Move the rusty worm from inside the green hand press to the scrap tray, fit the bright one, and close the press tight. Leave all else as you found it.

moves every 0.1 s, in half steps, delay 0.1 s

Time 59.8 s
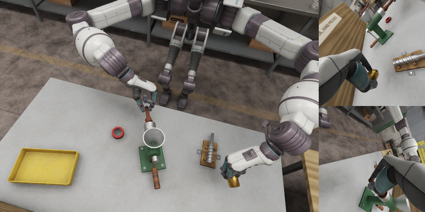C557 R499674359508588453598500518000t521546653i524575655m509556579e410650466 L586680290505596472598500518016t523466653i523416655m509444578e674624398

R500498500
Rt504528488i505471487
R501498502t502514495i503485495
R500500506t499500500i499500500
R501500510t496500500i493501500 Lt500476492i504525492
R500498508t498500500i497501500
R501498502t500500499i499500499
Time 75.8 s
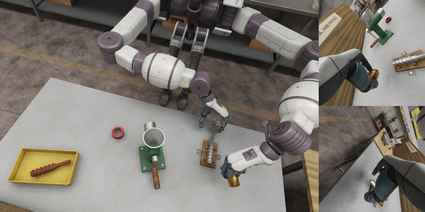C557 R579697350490591459597500477046t521513653i522604655m509555593e456648423 L586680290505596472598500518016t525467653i524417654m509444578e674624398

R499500490t500505500i500495500
R498500478e507494496
R496500457t500505500i500495500e513494494
R495500441t500504500i500495500e522498489
R494500429t500504500i500495500e526504488
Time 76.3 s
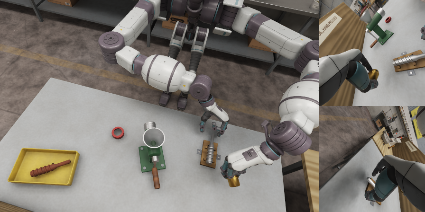C557 R578697344490591459597500476039t521517653i522599655m509555593e457647422 L586680290505596472598500518016t525467653i524417654m509444578e674624398

R492502425t500503500i500495500e530506487
R493504433t500504500i500495500e530504487
R495508447i500495500 Lt500474492
R496514466t500504500i500495500
R499520484t500504500i501495500
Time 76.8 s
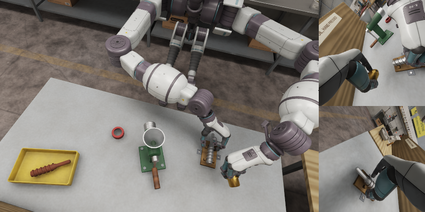C557 R577699326490591460597500477029t521523653i522590655m509555593e465649419 L586680290505596472598500518016t524467653i524417655m509444578e674624398

R499518496t500504500i501495500
R498510499t500504500i501495500
R498506501t500504500i500495500
Rt500504500i501494500
Rt500504500i500499500
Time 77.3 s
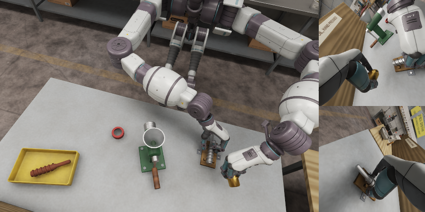C557 R577702324491591459597499477022t521528653i522586655m509555593e466651419 L586680290505596472598500518016t524467653i524417655m509444578e675624398

Rt500505500
Rt500505500
Rt500505500
Rt500505500
Rt500505500
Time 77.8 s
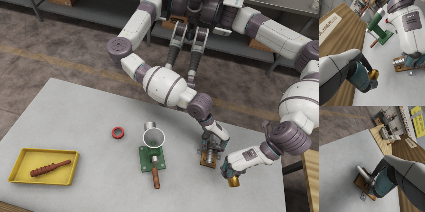C557 R576702324491591459597499477015t521535653i522586655m509555593e466651419 L586680290505596472598500518016t524467653i524417655m509444578e674624398

Rt500505500
Rt501508498i501489498m500499499
Rt502517495i503480495m500499496
Rt503524491i505472491
Rm500500496
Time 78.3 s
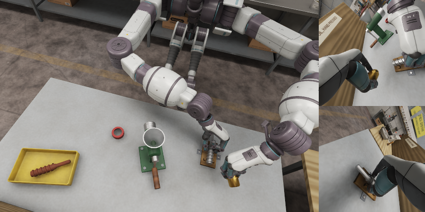C557 R576702324491591459597499476010t521538653i523584655m509554590e466651419 L586680290505596472598500518016t524467653i524417655m509444578e674624398

Rt503524492i504473492m500500496
Rm500500496
R501494502m500500496
R499488502
R497476505m500500496
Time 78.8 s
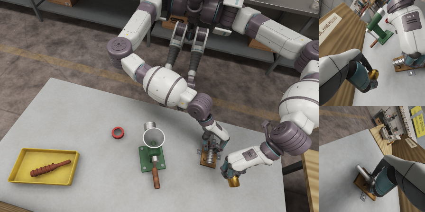C557 R576702324490591459597500476010t521538653i523583655m509554584e466651419 L586680290505596472598500518016t524467653i524417655m509444578e675624398

R492462509
R478454519500498500500t503525492m500500496
R464450532500494500500e455472517
R447452545500492500500m500501498e436476529
R432456553500490500500e427482536
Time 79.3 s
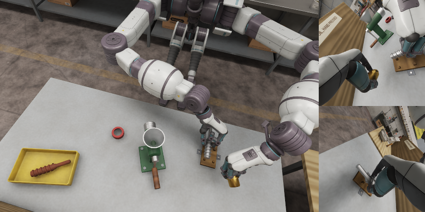C557 R572693328491591459598500478010t521538653i523583655m509554580e461647421 L586680290505596472598500518016t524467653i524417655m509444578e675624398

R426460560502488499500e421488544 Lt500474492
R423464563502488499500e421490549
R423466563502488499500e424492552
R421466563502488501500e427494555
R420468561502488501500e428494559
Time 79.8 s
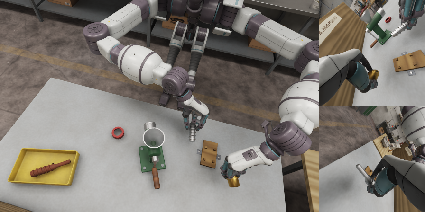C557 R551683345496591458599500490011t521538653i523583655m509555579e440644433 L586680290505596472598500518016t523467653i524417655m509444578e675624398

R418470560502488499500e431496562
R416472556502488499500e435500563
R413472553502488499500e440502564
R410476548502486501500e441504568
R406476541501484502500e450504563
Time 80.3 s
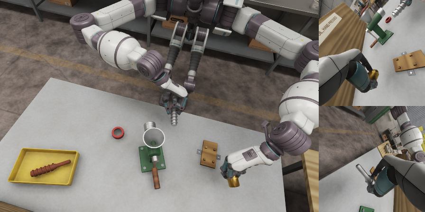C557 R531676359500591458600500500011t521538653i523583655m509555579e421644450 L586680290505596472598500518016t523467653i524417655m509444578e675624398

R404480528500484500500e457506559
R405486516502484499500e465508550
R414488498502486501500e477506534
R428492484501488502500e490504515
R453494476501490502500e500502500
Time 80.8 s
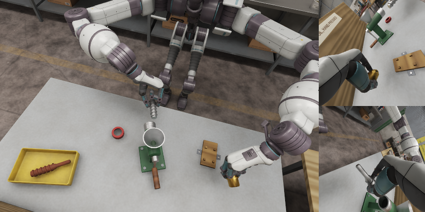C557 R506672365506591458599500514011t522538653i523583655m509555579e410646465 L586680290505596472598500518016t523467653i524417655m509444578e675624398

R474496474500494500500e507500489
R490496480
R499496488
hold
R502496499
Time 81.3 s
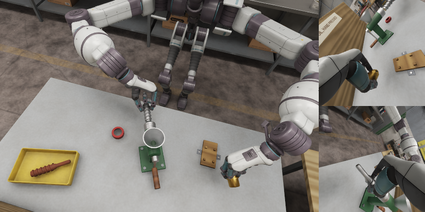C557 R499672359509591459598500519011t522538653i523583655m509555579e411646463 L586680290505596472598500518016t523467653i524417655m509444578e674623398

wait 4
R499496502
R499496504
hold
hold
hold
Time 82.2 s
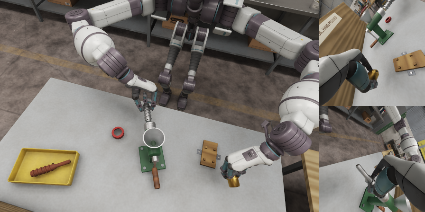C557 R499671359508591458598500519011t522538653i523583655m509555579e411646463 L586680290505596472598500518016t523467653i524417655m509444578e674623398

R500496500498498501500
R501496496
R502498491496496499500
R502498487493494498500
R503498482
R503496476496498499500
